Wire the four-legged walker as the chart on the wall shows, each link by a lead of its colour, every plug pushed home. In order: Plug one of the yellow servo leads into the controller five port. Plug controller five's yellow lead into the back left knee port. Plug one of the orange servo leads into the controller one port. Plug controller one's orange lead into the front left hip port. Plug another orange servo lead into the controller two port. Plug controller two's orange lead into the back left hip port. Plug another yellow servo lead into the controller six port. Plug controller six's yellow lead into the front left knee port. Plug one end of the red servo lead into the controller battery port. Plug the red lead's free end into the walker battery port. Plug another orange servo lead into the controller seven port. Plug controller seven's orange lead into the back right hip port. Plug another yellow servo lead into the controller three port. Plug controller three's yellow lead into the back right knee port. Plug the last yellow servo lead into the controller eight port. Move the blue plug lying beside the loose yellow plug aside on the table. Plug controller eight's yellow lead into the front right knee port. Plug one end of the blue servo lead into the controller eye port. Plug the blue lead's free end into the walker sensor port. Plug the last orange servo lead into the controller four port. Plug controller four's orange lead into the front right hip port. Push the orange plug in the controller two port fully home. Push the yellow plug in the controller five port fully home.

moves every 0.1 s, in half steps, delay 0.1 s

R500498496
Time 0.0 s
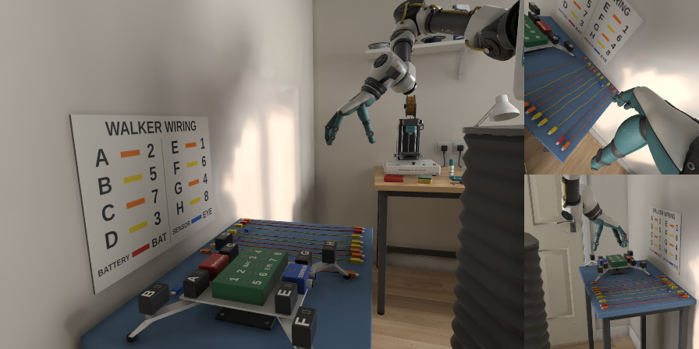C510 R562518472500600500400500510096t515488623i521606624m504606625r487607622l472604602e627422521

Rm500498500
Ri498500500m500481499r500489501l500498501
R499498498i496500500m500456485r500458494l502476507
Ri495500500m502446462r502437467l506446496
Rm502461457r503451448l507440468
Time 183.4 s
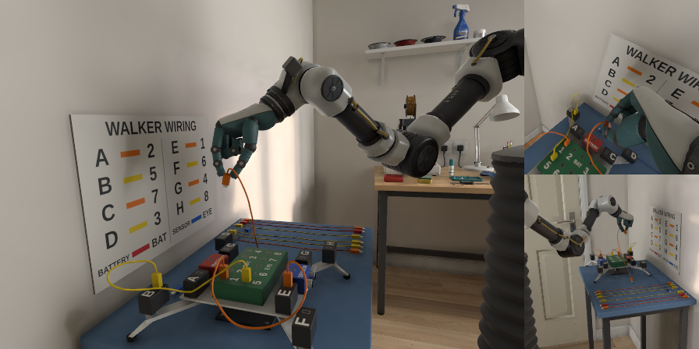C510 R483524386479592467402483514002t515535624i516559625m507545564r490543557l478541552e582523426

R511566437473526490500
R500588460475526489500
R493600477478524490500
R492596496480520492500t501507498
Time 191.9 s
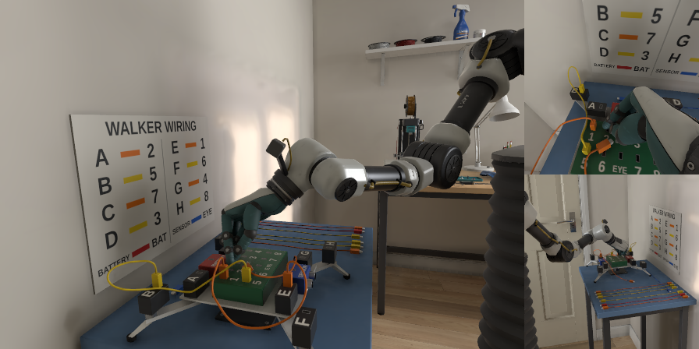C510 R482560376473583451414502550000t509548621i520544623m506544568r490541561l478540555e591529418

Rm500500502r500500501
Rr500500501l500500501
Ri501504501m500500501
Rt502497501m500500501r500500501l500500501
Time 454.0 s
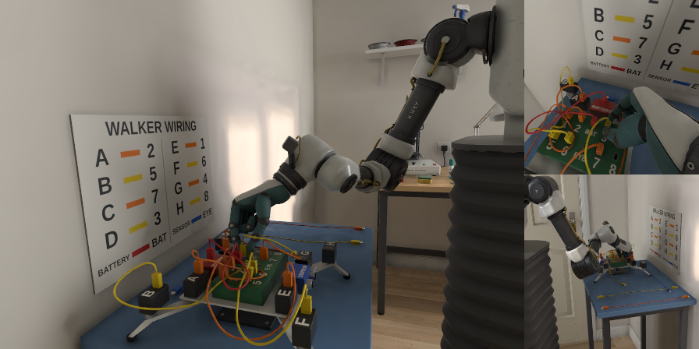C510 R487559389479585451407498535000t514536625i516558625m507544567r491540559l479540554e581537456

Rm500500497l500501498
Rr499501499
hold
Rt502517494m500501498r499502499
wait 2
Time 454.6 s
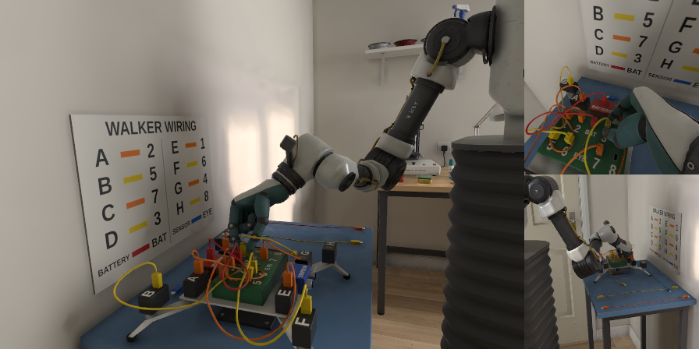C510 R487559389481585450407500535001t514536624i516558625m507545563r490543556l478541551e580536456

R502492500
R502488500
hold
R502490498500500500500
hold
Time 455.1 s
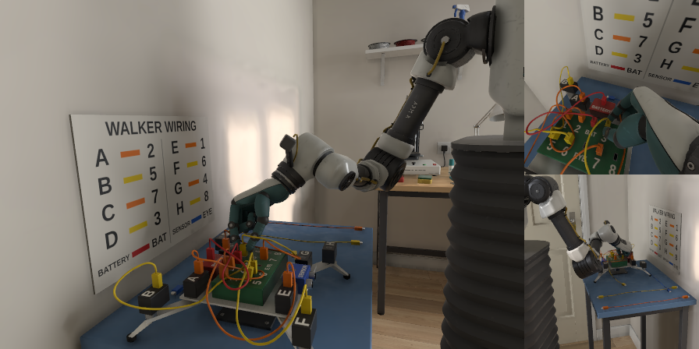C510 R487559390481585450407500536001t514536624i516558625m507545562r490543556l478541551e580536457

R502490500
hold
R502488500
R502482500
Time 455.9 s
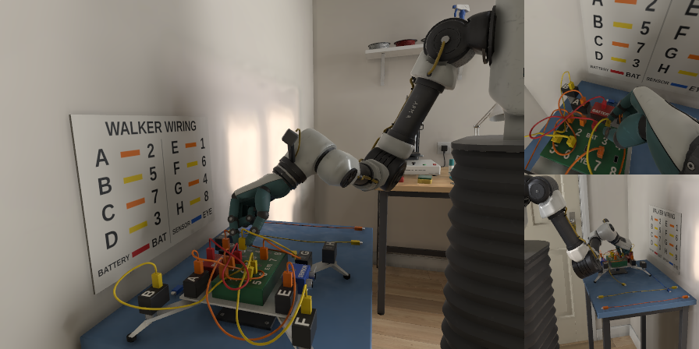C510 R487556389476584451407496537001t514536624i516558626m507545562r490543556l478541551e581537456

R502508500
R502506500
R502500500
hold
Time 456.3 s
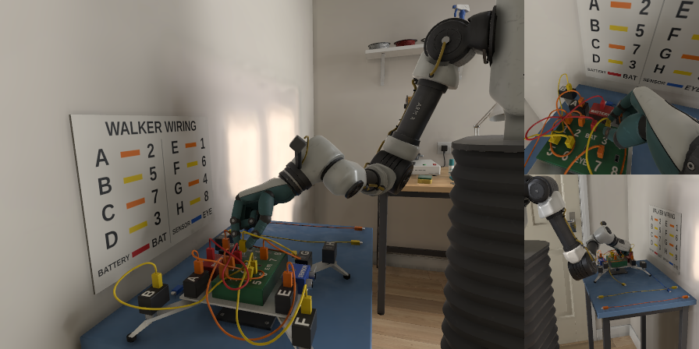C510 R487558390471583452409491540001t514536624i516558626m507545562r490543556l478541551e584538454

hold
R502492498
R502490498
R502490500
R502494500
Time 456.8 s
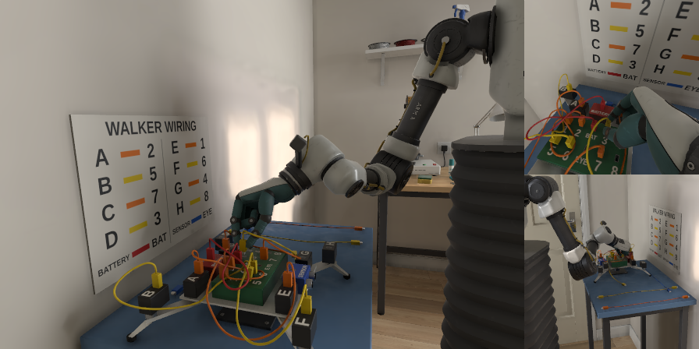C510 R487557389471583452409491540001t514536624i516558626m507545562r490543556l478541551e583538454

hold
hold
R502500498498502502500
R502504496498504504500
R502508498
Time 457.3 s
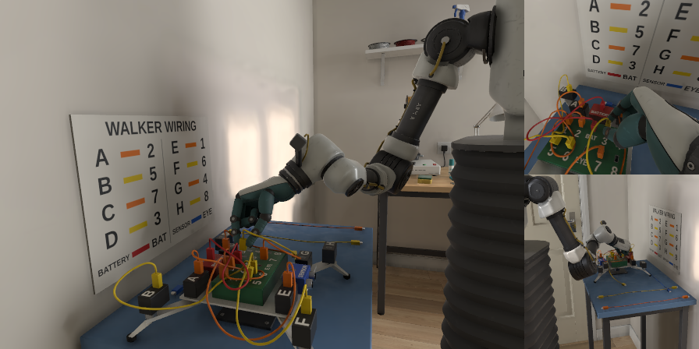C510 R487557389471583452409491540001t514536624i516558626m507545562r490543556l478541551e584538454

R502508498
R502504500500502500500
R502500500
hold
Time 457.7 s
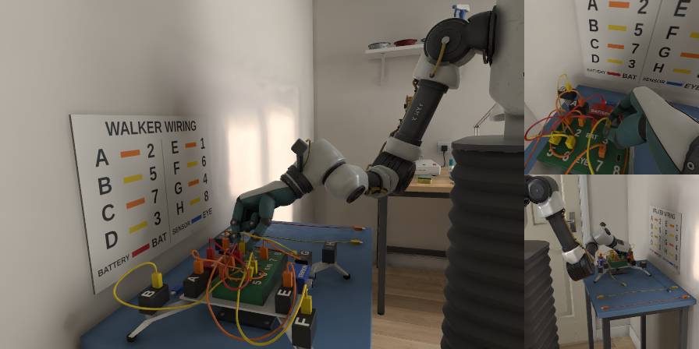C510 R487558389469582452410490542001t514536624i516558626m507545562r490543556l478541551e585539453

hold
Rt504525490i505475489m500500501
Rt505533484i507467483
R502504498500496500500t505534483i507467482
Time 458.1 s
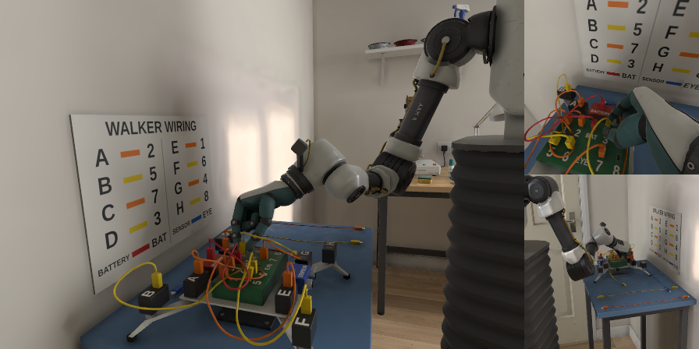C510 R487558389468582452410490542000t514536624i516558625m507545563r490543556l478541551e585539453

R502508498500494498500
R502512500500492498500t505534483i507467482
R502518500500492498500
R502522500502492498500
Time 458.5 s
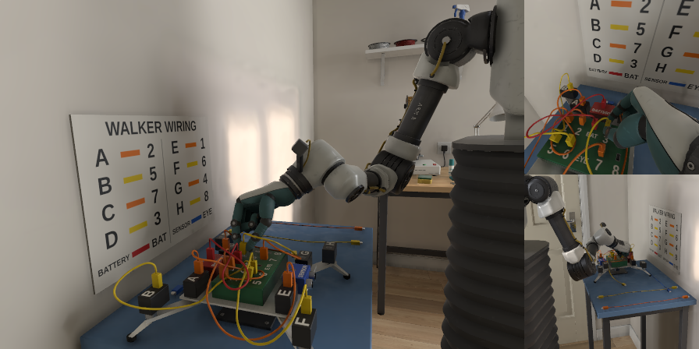C510 R488559389470582451408490538000t514537624i516558625m507545563r490543556l478541551e584539455

R502526500502492498500
R502528500
R502522498
R502518498
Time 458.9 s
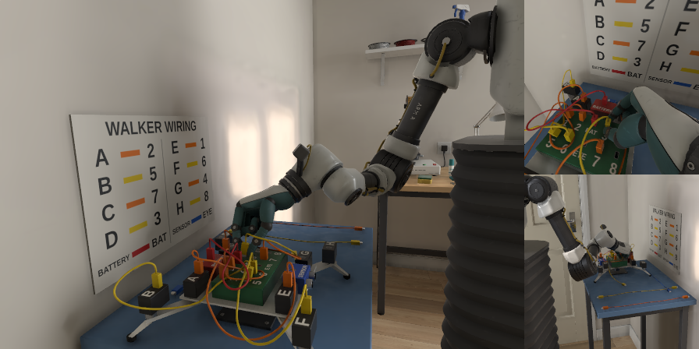C510 R488561389472582449407490534000t513537624i516557625m507545563r490543556l478541551e584538457

hold
hold
R500506498
R498496498
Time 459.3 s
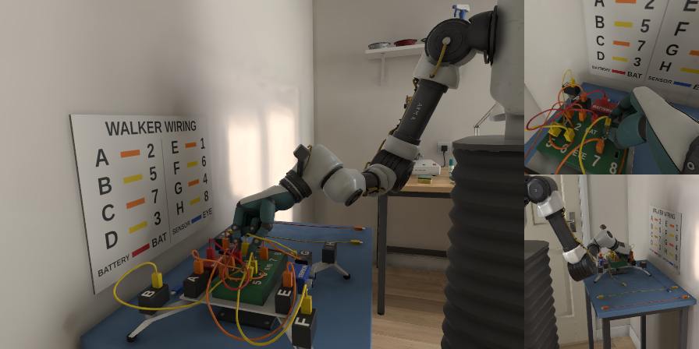C510 R488561389472582449407490534000t513537624i516558625m507545563r490543556l478541551e584538457

R498496498
R500496496
hold
hold
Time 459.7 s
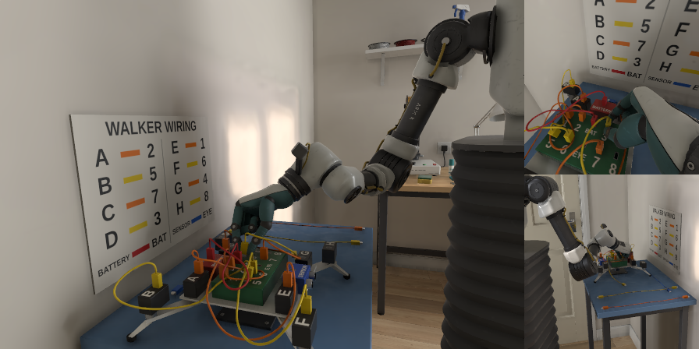C510 R488560389473582450407491534000t512537624i516558625m507545563r490543556l478541551e584538457

hold
R500496498500502500500t507528487i505472486m500500499
R500494498500504500500t507525490i504475489
R502490498500506500500t507522492i504478491
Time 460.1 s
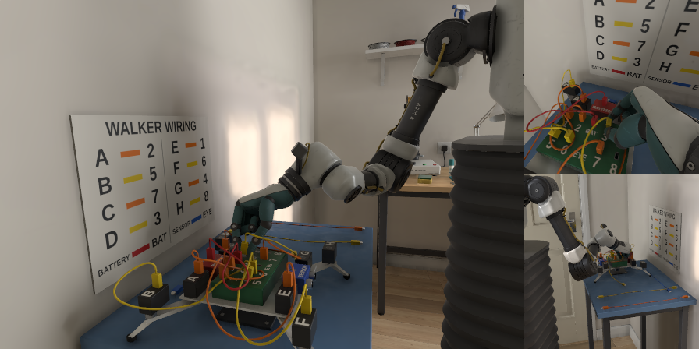C510 R488560389473582450407491536000t512537624i517558626m507545562r490543556l478541551e584538456

R502490498500508500500t507520493i502480492
R502488498500508500500t507518493i504481492
R502490498500506500500t505518494i503482493
Rt504517494i503483493
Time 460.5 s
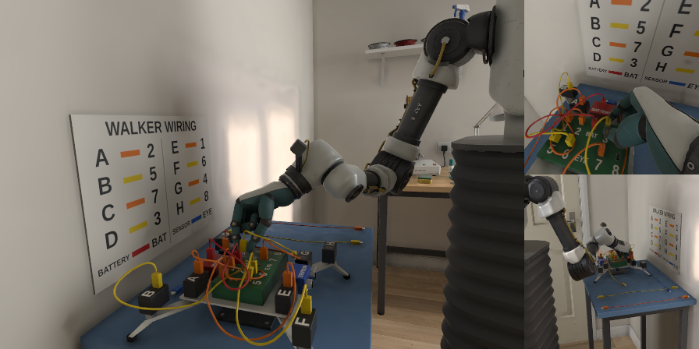C510 R487559389471582451409491540000t514536624i518558626m507545562r490543556l478541551e584539455

Ri501483493
R502498500t503516494i502484494
hold
Ri503485494
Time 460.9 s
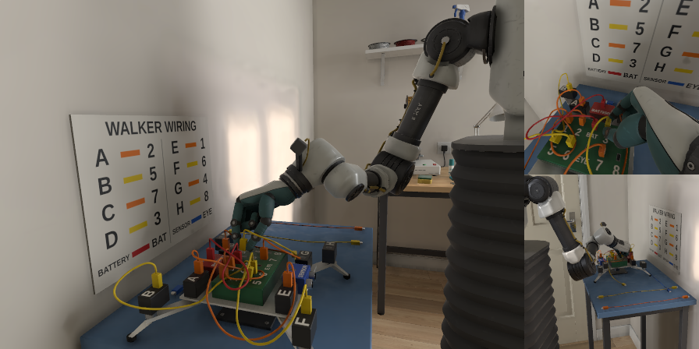C510 R487558389470582451409491541001t514536624i516558626m507545562r490543556l478541551e584539454

hold
hold
Rt505524491i504477490m500500501r500500501
Rt506533484i506467482
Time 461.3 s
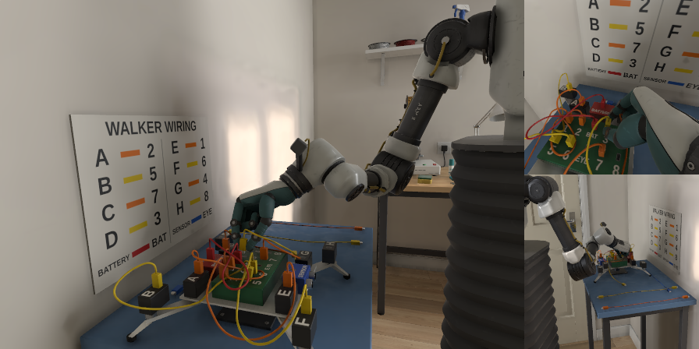C510 R487558389470582451409491540001t514536624i517558626m507545562r490543556l478541551e584539454

Rt506534483
Ri507467482r500500499
hold
hold
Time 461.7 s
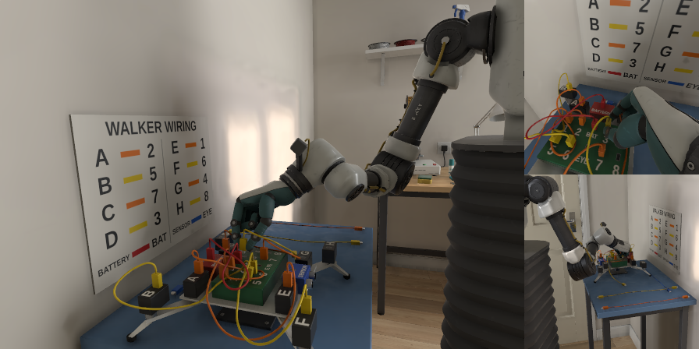C510 R487559389470582451409491540000t514537624i516558625m507545563r490543556l478541551e584539454

hold
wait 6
R500500500505506489500
R500504498508510481500
R500506496506508485500
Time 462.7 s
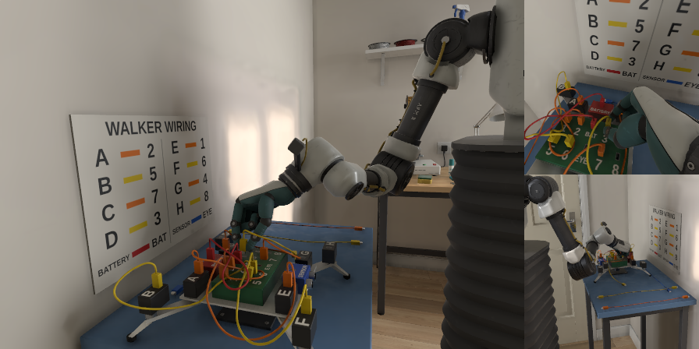C510 R487559389473584454410494543000t514537624i516558625m507545563r490543556l478541551e584539453

R502508498
R502504500
hold
R502502500
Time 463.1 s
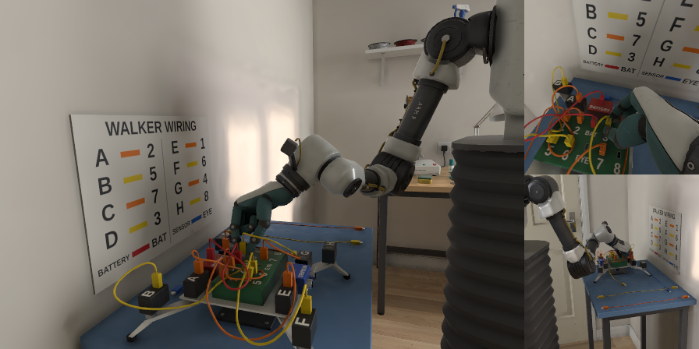C510 R487560389476586456411497545000t514537624i516558625m507545563r490543556l478541551e582539450

hold
hold
R502502500500498498500
R502504500
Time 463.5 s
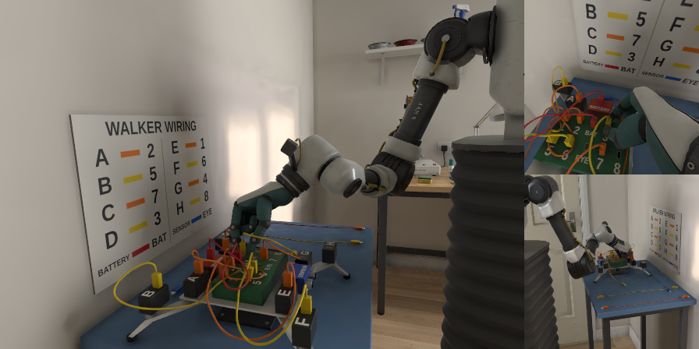C510 R487560389476586456410498544000t514537624i516558625m507545563r490543556l478541551e582539450

R502506500500496500500
R502508500
hold
hold
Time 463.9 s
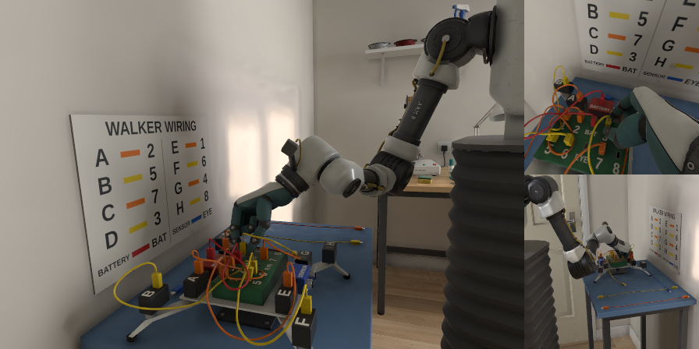C510 R487561389476586455410497543000t514537624i516558625m507545563r490543556l478541551e582538451

R502508500502498498500
R502510500
R502512500
R504514500500498500500
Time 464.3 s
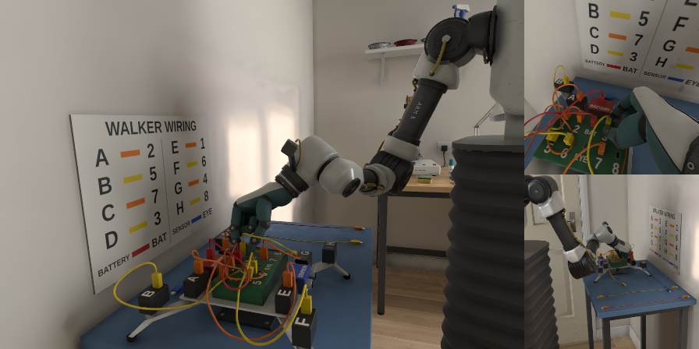C510 R487561389477586455409498542000t515537624i516558625m507545563r490543556l478541551e582538451

hold
R502512500502498498500
hold
R502510498
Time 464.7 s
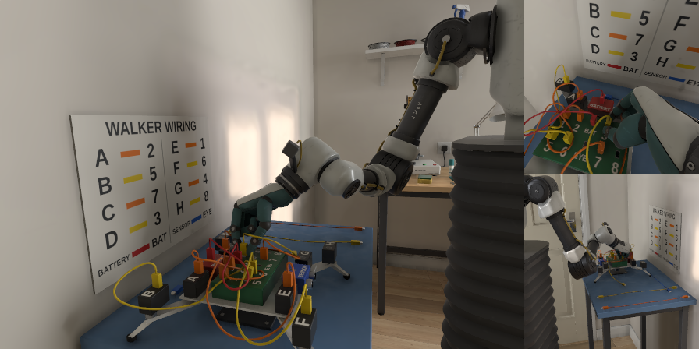C510 R488561389477586455409497541000t515537624i516558625m507545563r490543556l478541551e582538452

hold
hold
R502512498
R502514498500498498500
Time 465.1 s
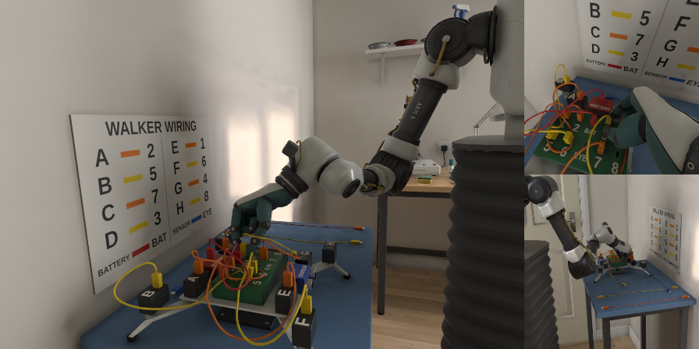C510 R488561389477586455409497541000t515537624i516558625m507545563r490543556l478541551e582538452

R502516500
R504516500
R504516500502500498500
hold
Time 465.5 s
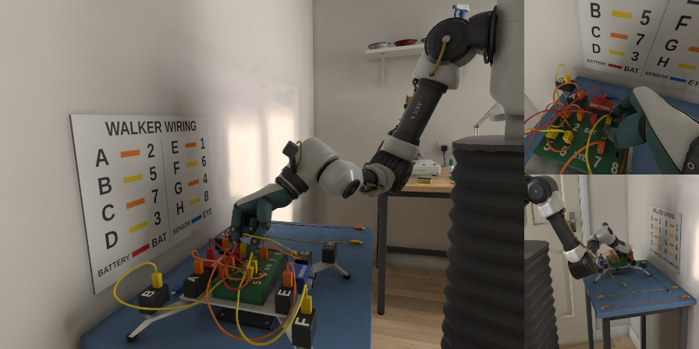C510 R488561389477586454408497540000t515537624i516558625m507545563r490543556l478541551e582538452

hold
R502518498
R502518498502498498500
R504520498
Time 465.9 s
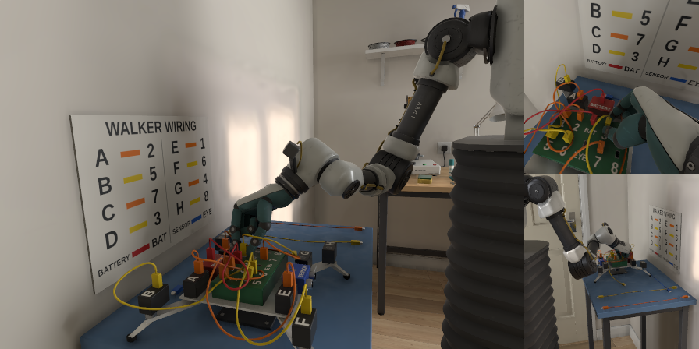C510 R488561389477586454408497540000t515537624i516558625m507545563r490543556l478541551e582538452

R504522500502498496500
hold
R502522498
R502522498502500498500
